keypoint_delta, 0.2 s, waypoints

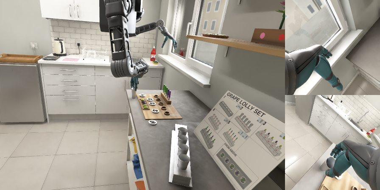R -27 461 1292, 1 100 -1, -36 1 93, 52, tips 15 12 125, 24 79 125, 6 79 126, -10 41 66. L 261 169 1674, 0 100 0, -99 0 16, 96, tips 15 12 123, 21 -106 124, 4 -106 125, -13 -107 122. Base. Camera 553, 3 37 93, 100 -8 0

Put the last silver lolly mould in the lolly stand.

R500508499497500509503499494t500504500i500495500m500495500r500500499 L500500500 B500500500
